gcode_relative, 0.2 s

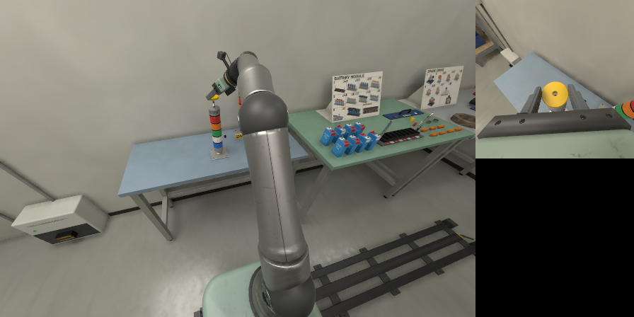R 744 40 1104, 54 54 -64, 71 -71 0, 52. Base. Camera 12 128 1396, 70 -20 -69, -27 -96 0

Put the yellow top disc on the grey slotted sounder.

G91 G1 X0.4 Y-0.1 Z-12.2 A0.0 B0.0 C0.0 S42.2
